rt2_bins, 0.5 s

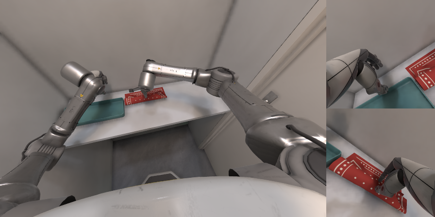R 672 38 51, 3 0 -100, 99 11 3, 6, tips 16 35 134, 17 66 135, 7 47 80, -11 44 71. L 670 271 152, 14 1 -99, -99 -10 -14, 61, tips 12 -12 134, 25 -89 136, 7 -90 135, -11 -90 131. Camera 130 -9 599, 59 -8 -80, -14 -99 0

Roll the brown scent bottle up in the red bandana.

0 179 133 129 128 128 128 244 128 128 128 128 127 128 128 128 128 128 128 128 128 128 128 128 128 128 104 128 128 128 128 128 128 128 128 128 128 128 128
